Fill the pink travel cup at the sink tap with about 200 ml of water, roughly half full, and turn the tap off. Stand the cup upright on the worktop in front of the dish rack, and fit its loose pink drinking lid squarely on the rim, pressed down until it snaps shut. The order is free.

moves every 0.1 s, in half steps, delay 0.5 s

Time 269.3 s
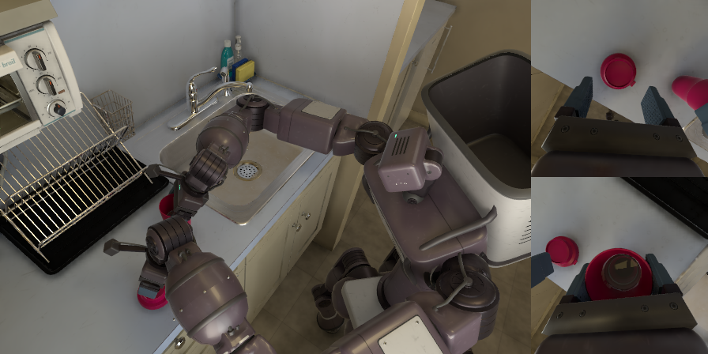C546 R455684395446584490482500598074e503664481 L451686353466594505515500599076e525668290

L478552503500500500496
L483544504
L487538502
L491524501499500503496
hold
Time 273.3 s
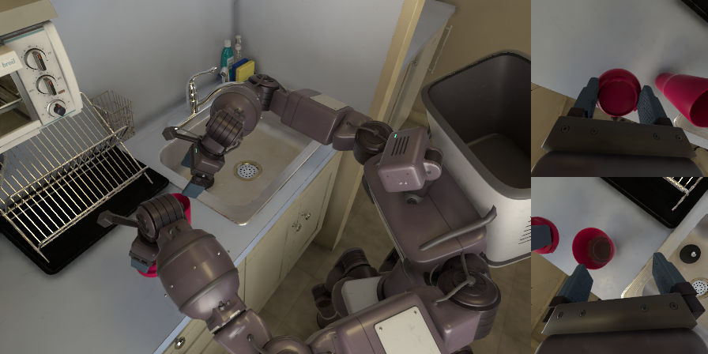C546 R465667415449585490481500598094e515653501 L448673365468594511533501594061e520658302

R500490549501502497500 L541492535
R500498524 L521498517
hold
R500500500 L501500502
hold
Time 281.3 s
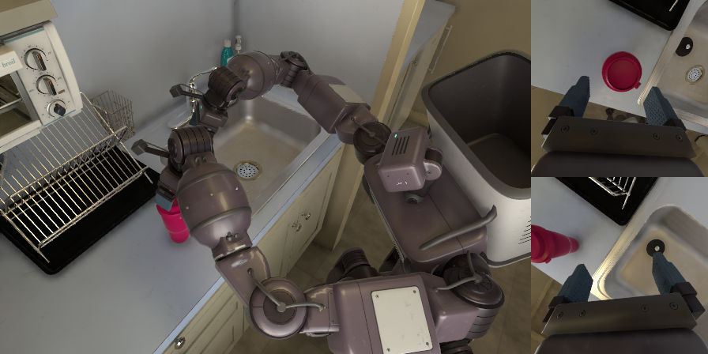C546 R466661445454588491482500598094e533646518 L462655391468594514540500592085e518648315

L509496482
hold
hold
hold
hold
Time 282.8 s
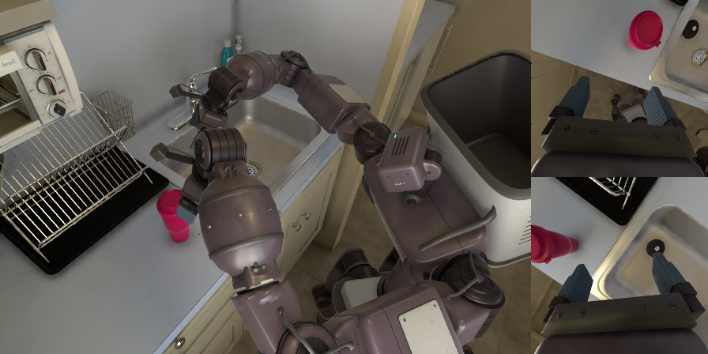C546 R465662445454588491482500598094e533646518 L477643372469594514540500592085e524639296

hold
hold
hold
hold
hold
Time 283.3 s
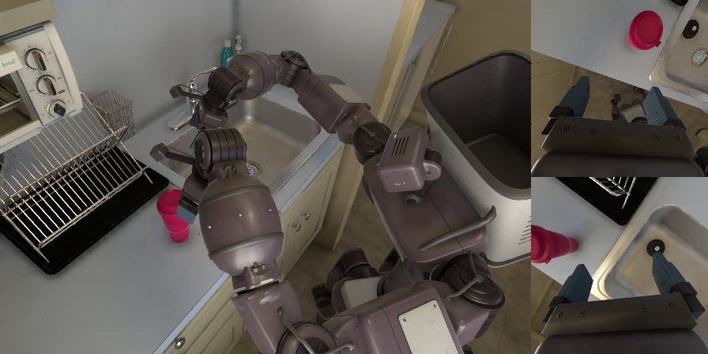C546 R465662445454588491482500598094e533646518 L477643372469594514540500592085e524639296

hold
hold
hold
hold
hold
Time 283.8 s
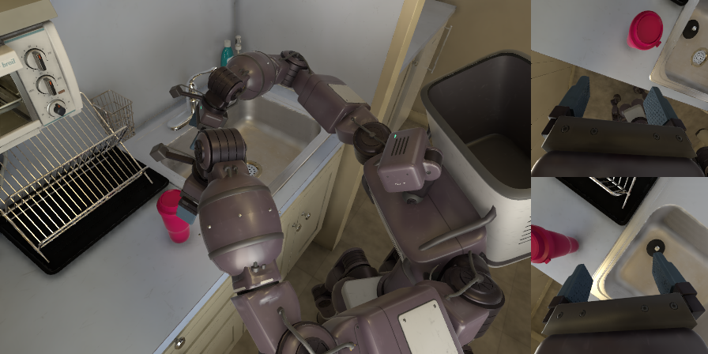C546 R465662445454588491482500598094e533646518 L477643372469594514540500592085e524639296

hold
hold
hold
hold
hold
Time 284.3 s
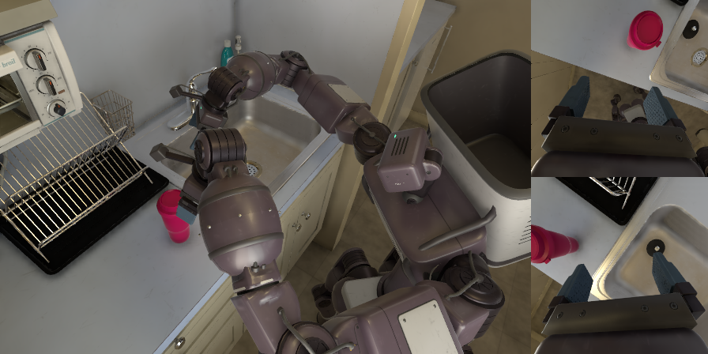C546 R465662445454588491482500598094e533646518 L477643372469594514540500592085e524639296

done
